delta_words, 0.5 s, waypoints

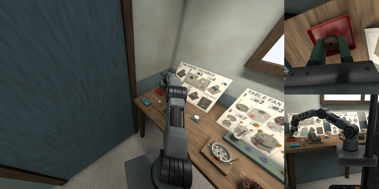R 201 588 743, -16 94 30, 88 0 47, 31. Base. Camera 650, 0 68 74, 100 0 0

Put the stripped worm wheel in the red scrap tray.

R down 35 near 1 tipright 1 open 11 B500500500
